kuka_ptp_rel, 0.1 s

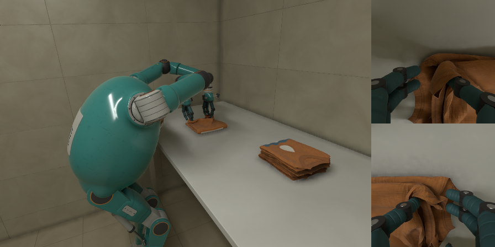R joints 132 4 -87 70 95 -84 4, 425 200 47, 16 -8 -98, 1 100 -8, 37, tips 0 -28 145, 12 27 147, -12 27 146. L joints 125 66 -101 90 -71 71 -44, 566 200 48, -1 -7 -100, -1 -100 7, 38, tips 0 28 146, 12 -27 146, -12 -27 146. Torso joints 375. Base. Camera -102 -993 490, 36 87 -34, 91 -40 -5

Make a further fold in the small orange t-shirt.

R: GRIP(37.5)
L: PTP_REL {A1 0.00, A2 0.07, A3 0.01, A4 0.10, A5 -0.03, A6 -0.01, A7 0.03}
L: GRIP(36.9)
